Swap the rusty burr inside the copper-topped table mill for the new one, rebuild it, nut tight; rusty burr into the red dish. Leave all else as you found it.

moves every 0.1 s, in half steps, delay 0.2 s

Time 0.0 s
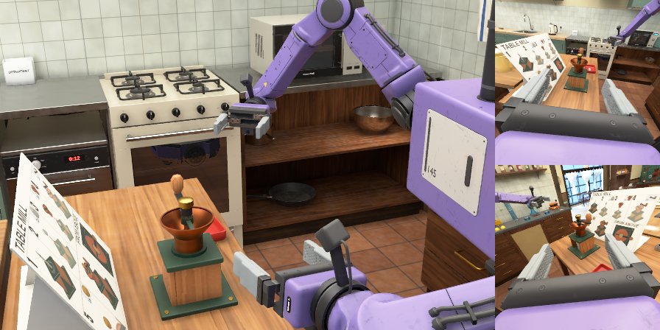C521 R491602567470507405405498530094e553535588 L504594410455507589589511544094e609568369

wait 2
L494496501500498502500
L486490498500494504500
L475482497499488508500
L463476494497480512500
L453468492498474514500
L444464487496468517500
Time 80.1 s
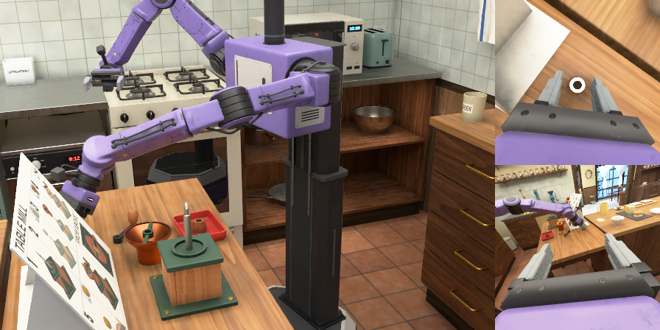C521 R382602691506507400400498494094e433535734 L384658542455579459432500574052e489589575

L500502500500500500460
L500500500500500500460
L502500500500500500490
L502498500500500500490
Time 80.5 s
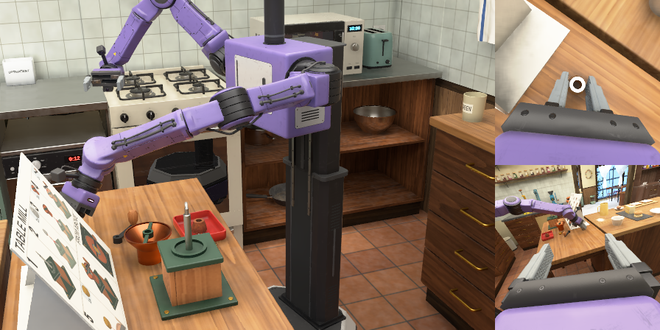C521 R382602691506507400400498494094e433535734 L384658542455579459432500574033e488590576

L500486500500500500490
L500470500
L500458500
L500456500
L502468500
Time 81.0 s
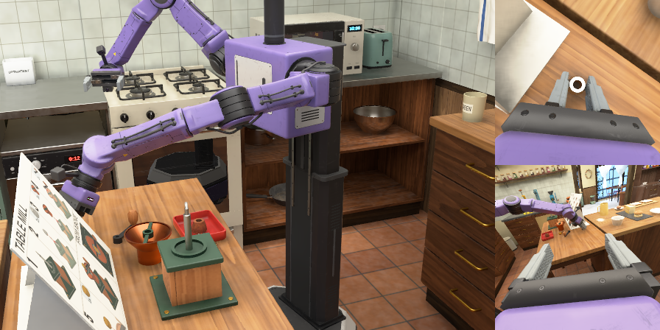C521 R382602691506507400400498494094e433535734 L384656542455579459432500574033e489589575

hold
hold
L500498500
hold
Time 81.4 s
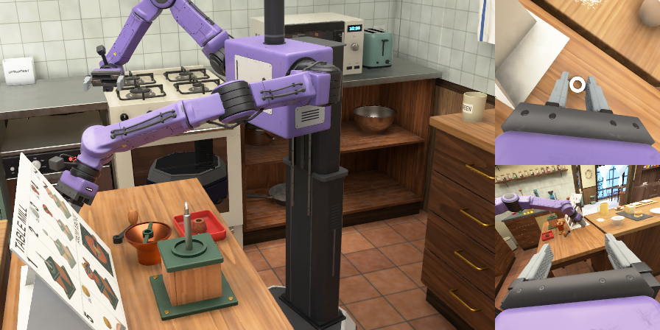C521 R382602691506507400400498494094e433535734 L384651542455579459432500574033e490585574

L500498500
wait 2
L508476499500498500500
L516448498500494500500
L531414504500490500500
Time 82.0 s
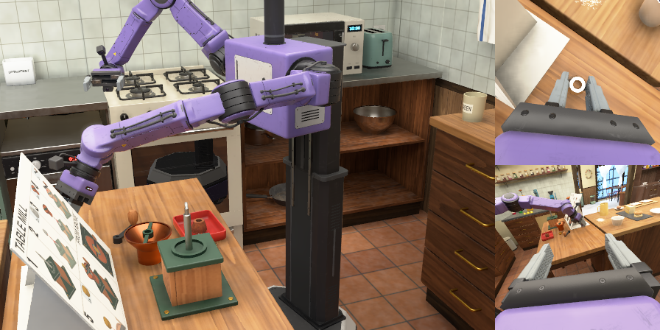C521 R382602691506507400400498494094e433535734 L384650542455579459432500574033e489585574

L546398516500488500500
L563398541500486500500
L574410561500486500500
L583436585502488498500
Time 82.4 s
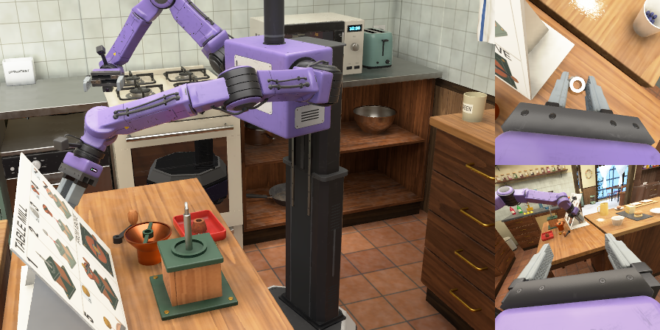C521 R382602691506507400400498494094e433535734 L389637543457579456429500570033e494576570

L587458598502488498500
L588476608502490498500
L586484610500490498500
L590488608500490498500e528444513
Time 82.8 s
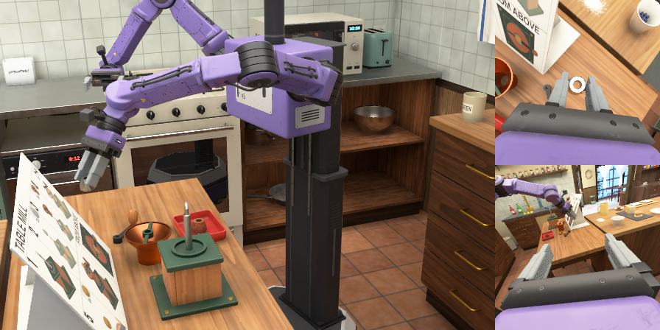C521 R382602691506507400400498494094e433535734 L402627557460579454424500565032e503562566

L595488601500490498500
L606480574500488498500
L614474538502486498500
L606470481502486498500
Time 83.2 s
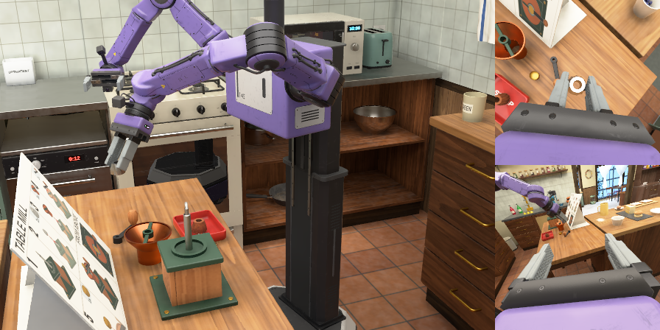C521 R382602691506507400400498494094e433535734 L417624574462579451421500561032e508552567

L590470431502488498500
L567470391500490498500
L551472373500492500500
L540474366500492500500
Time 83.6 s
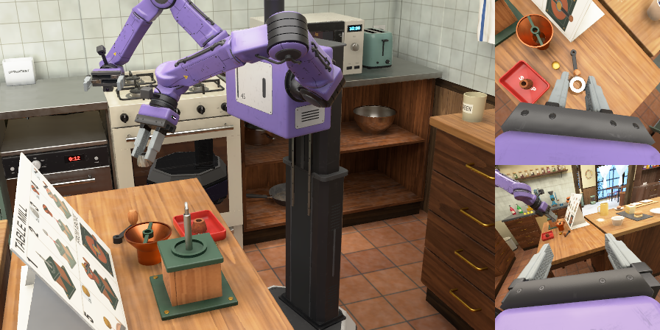C521 R382602691506507400400498494094e433535734 L434619571466579449417500555032e520547563

L536474367500492500500
L536472367
L536472365498494500500
L536474365498494500500
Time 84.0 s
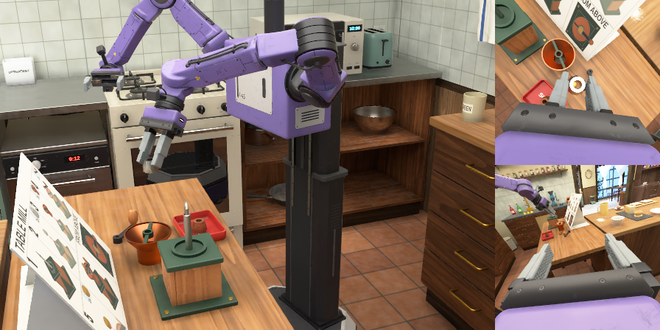C521 R382602691506507400400498494094e433535734 L440615549469580448414500551032e534549557

L536474365500492500500
L534472367500492500500
L536472367
L542474368498494500500
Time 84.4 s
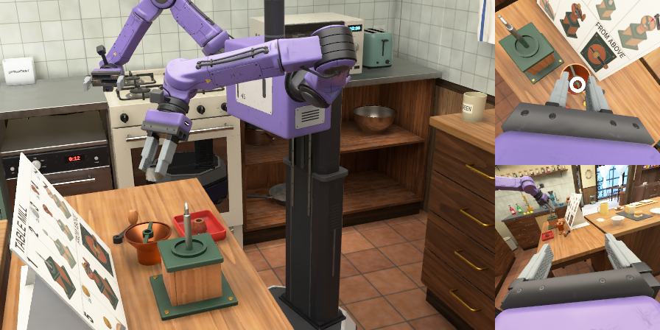C521 R382602691506507400400498494094e433535734 L446611526470580447413500549032e544553553

L551478371498494500500
L566484379498492500500
L575488392498492500500
L574492416
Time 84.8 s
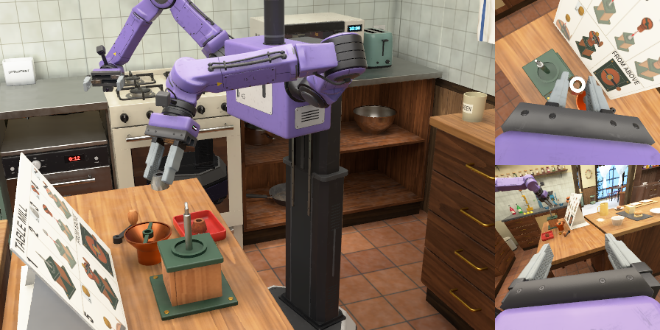C521 R382602691506507400400498494094e433535734 L454607502473580446411500545032e551557551

L565496440500494500500
L542500467
hold
hold
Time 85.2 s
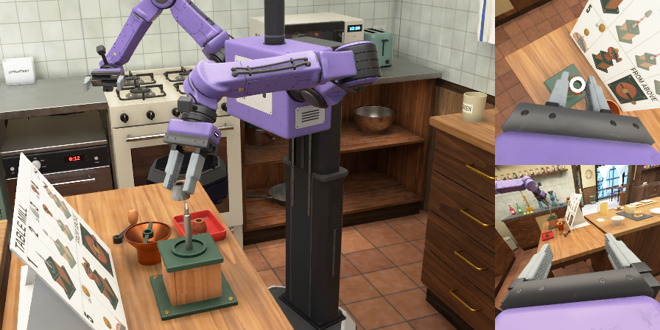C521 R382602691506507400400498494094e433535734 L465606491474579445409500542032e557560550

hold
hold
hold
L500516502
L500534502
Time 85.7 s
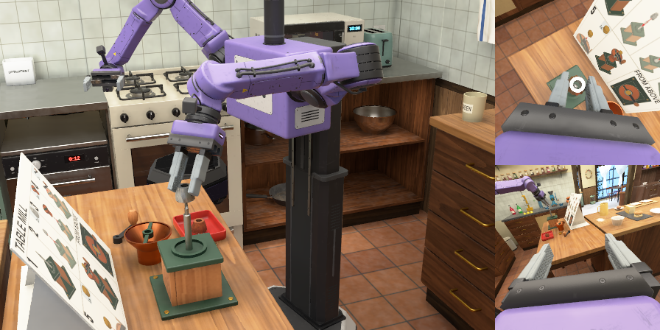C521 R382602691506507400400498494094e433535734 L466606489475580445409500542032e558561550

L500552502
L500562500
L500574500
L502584500
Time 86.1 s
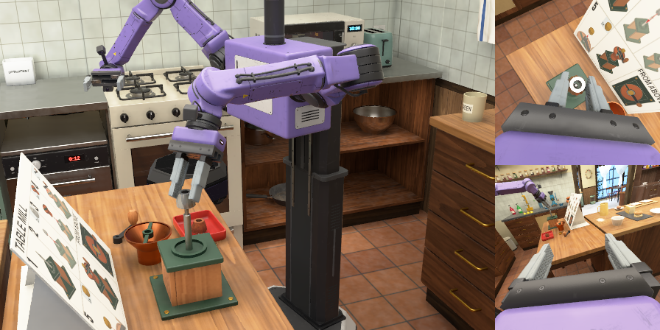C521 R382602691506507400400498494094e433535734 L466610490475580445409500542032e558562550

L500586500
L500580500
L500564502
L500548502
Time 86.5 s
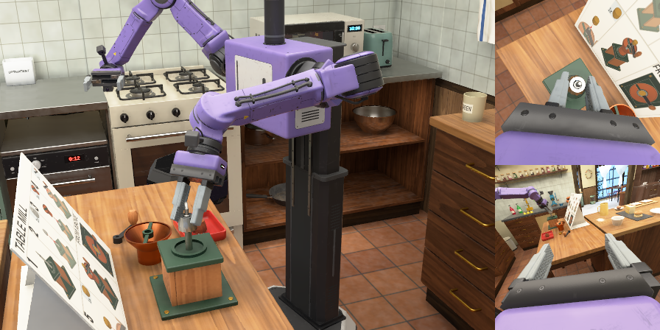C521 R382602691506507400400498494094e433535734 L466623489475580445409500541032e558566548

L500528500
hold
hold
hold
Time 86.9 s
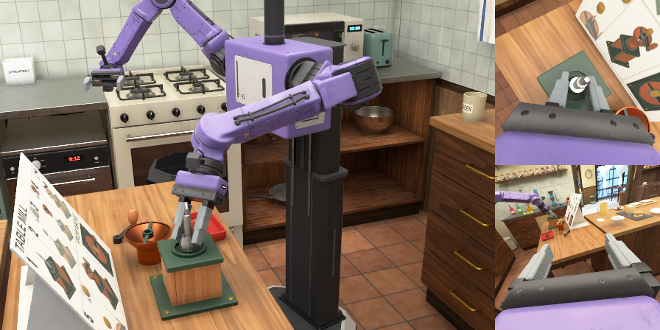C521 R382602691506507400400498494094e433535734 L466633490475580445409500542032e557569547

hold
L500502500500500500520
hold
hold
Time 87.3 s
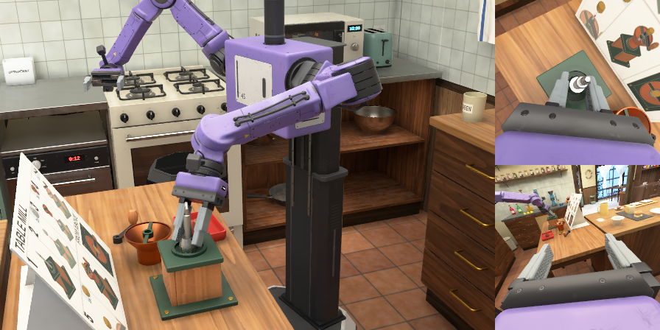C521 R382602691506507400400498494094e433535734 L466633490475580445409500542034e557569547

hold
L502496502
L505476507
L508452515
L511418523
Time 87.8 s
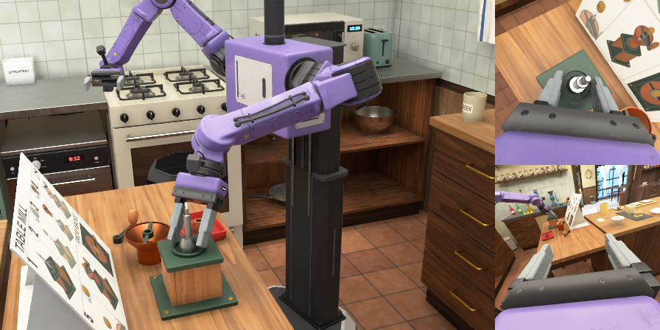C521 R382602691506507400400498494094e433535734 L466633490475580445409500542052e557569547

L512396533500500500483
L505384542500496500500
L492390553500490498500
L466422569502480498500
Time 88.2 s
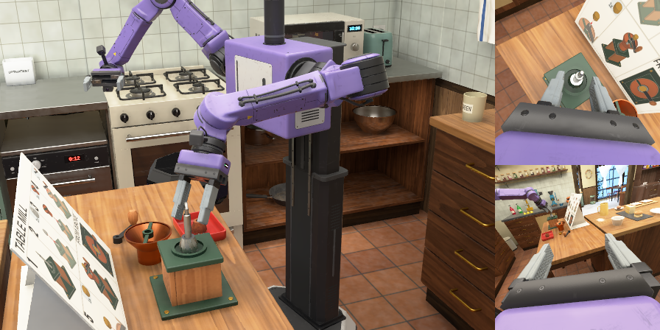C521 R382602691506507400400498494094e433535734 L468620494474579445409500542036e561567549

L437460580502470498500
L418498589502464498500
L410524590502462500500
L414548585502462500500
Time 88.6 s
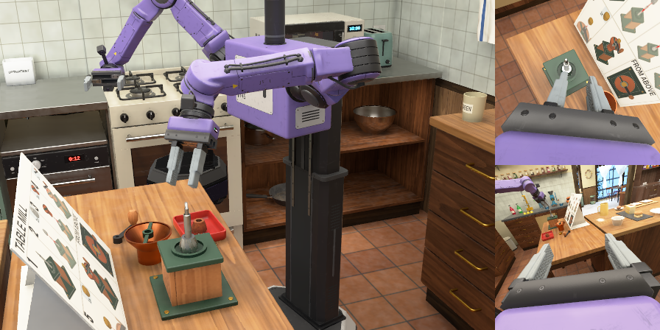C521 R383602691506507400400498494094e433535734 L462608505481580443405500531035e557558551

L423568578502466500500
L434588569502472500500
L445598557502476500500
L459590543502482502500
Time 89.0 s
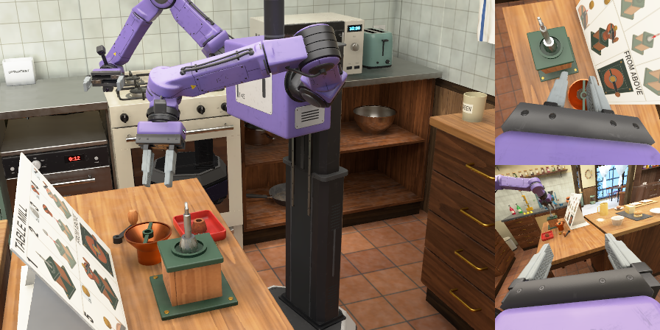C521 R382602691506507400400498494094e433535734 L448616518495580441400500510035e536552554

L471572530502488502500
L484544518
hold
hold
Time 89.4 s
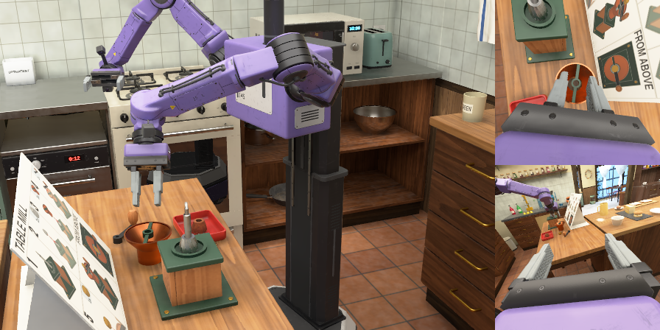C521 R382602691506507400400498494094e433535734 L441631526501581441400500499035e520558557

L500500500500500500500
L500500500
hold
L500512498
L501534494
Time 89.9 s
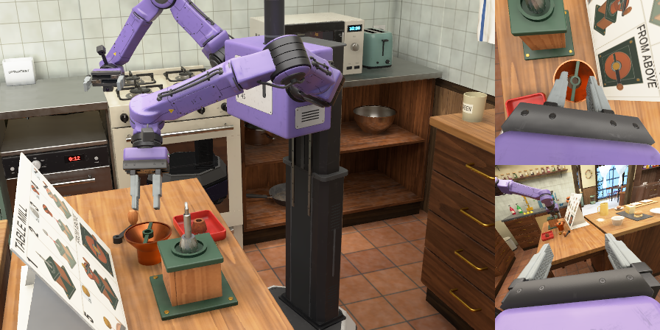C521 R382602691506507400400498494094e433535734 L441632526501581441400500499035e519558557

L501554490
L501570488
L501568488
L501562492
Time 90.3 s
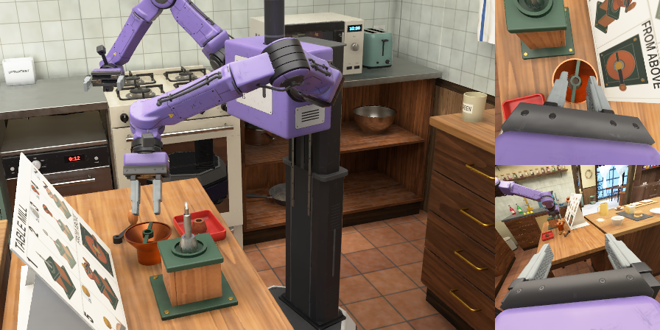C521 R382602691506507400400498494094e433535734 L441637525501581442400500499035e518562556

L501546494
hold
hold
hold
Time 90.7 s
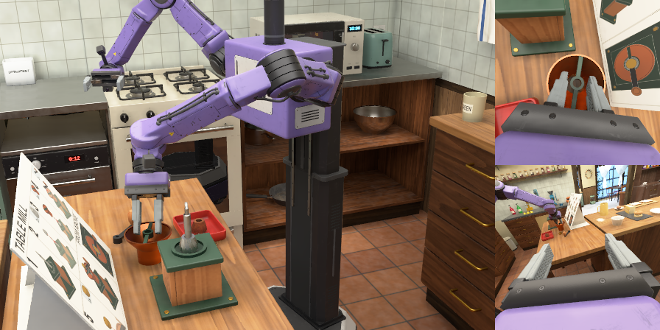C521 R382602691506507400400498494094e433535734 L441647524501581442400500499035e516566555

L500500502500500500465
hold
hold
L500500500
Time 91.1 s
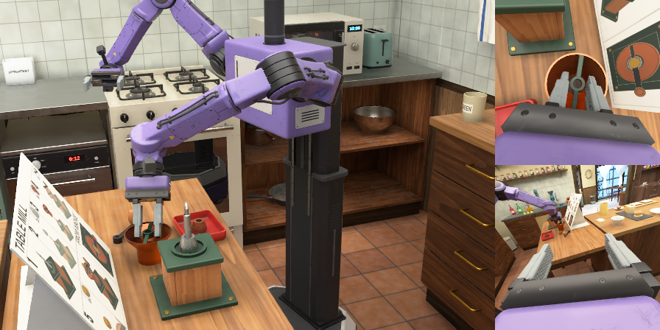C521 R382602691506507400400498494094e433535734 L441648524501581441400500499023e516566555

L500492500
L500478500
L500464500
L500454500
L500458502
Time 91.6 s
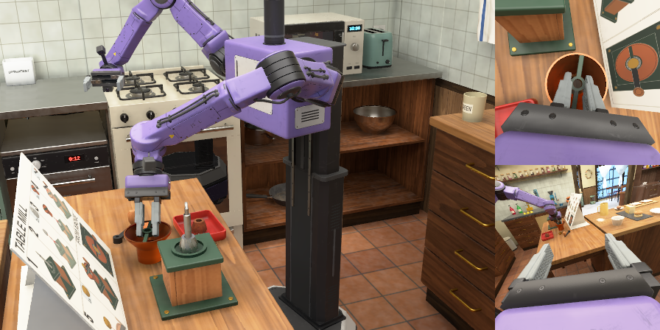C521 R382602691506507400400498494094e433535734 L441646523501581442400500499023e516566555

hold
hold
L500496500
hold
